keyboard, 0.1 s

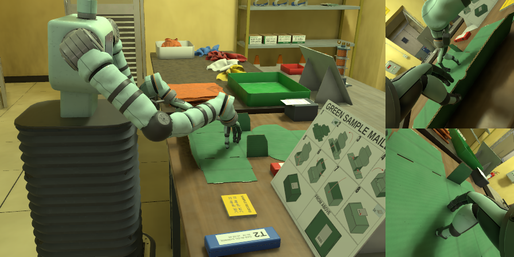R 148 549 1314, 1 100 0, 55 -1 84, 52, tips 12 6 105, 17 71 106, 3 71 105. L -15 494 1350, 20 98 -4, -96 21 17, 31, tips 13 -18 105, 18 -61 105, 4 -61 105. Base. Camera 564, 0 35 94, 100 0 0

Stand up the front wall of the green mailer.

R> thumb 1 1 0 L> d11 r3 w2 q1 x1
